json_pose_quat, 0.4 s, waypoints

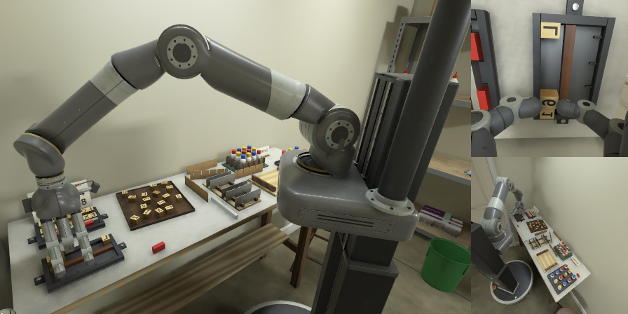R 706 202 58, -4 4 -100, -77 64 6, 18, tips 0 -22 158, 30 117 164, 0 19 160, -30 121 161. Base. Camera 186 667 571, 15 -91 -39, -98 -18 6
{"arm": {"position": [0.706, 0.202, 0.058], "rotation": [0.010, 0.423, -0.906, -0.027], "gripper": 0.018, "thumb": [0.000, -0.022, 0.158], "index": [0.030, 0.117, 0.164], "middle": [0.000, 0.019, 0.160], "ring": [-0.030, 0.121, 0.161]}, "base": [0.000, 0.000, 0.000]}

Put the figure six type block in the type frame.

{"arm": {"position": [0.705, 0.202, 0.052], "rotation": [-0.007, 0.425, -0.904, -0.034], "gripper": 0.015, "thumb": [0.000, -0.022, 0.157], "index": [0.030, 0.120, 0.161], "middle": [0.000, 0.017, 0.160]}}
